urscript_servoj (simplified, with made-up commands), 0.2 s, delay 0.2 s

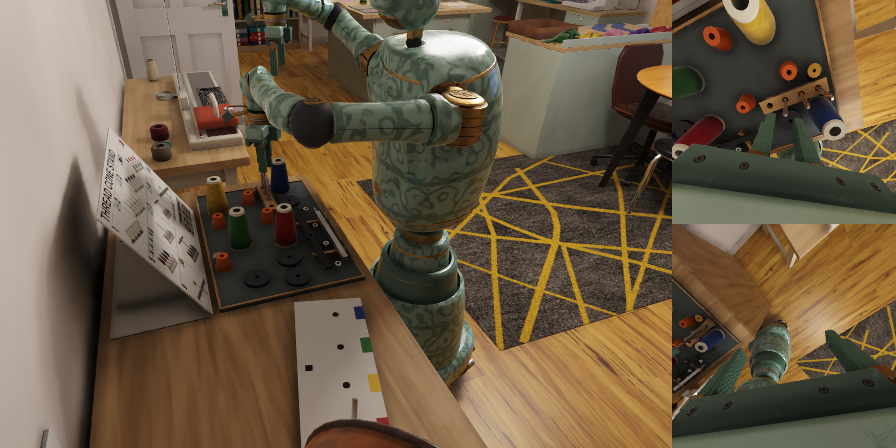R joints 164 76 -126 117 -118 138 -172, 360 -385 295, 0 0 -100, -34 -94 0, 110. L joints 103 5 -91 87 128 -109 87, 461 -40 130, -1 0 -100, -50 -87 0, 25. Torso joints 285. Base. Camera 581 1083 666, -23 -81 -54, -96 26 1
right: servoj([2.8634, 1.3320, -2.1995, 2.0499, -2.0579, 2.4124, -3.0041])
right: rq_move(0)
left: servoj([1.7967, 0.0903, -1.5939, 1.5214, 2.2426, -1.8949, 1.5156])
left: rq_move(197)
set_torso([0.285])
set_base([0.000, 0.000, 0.0000])

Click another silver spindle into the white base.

left: servoj([1.7888, 0.0810, -1.5954, 1.5107, 2.2309, -1.8889, 1.5105])
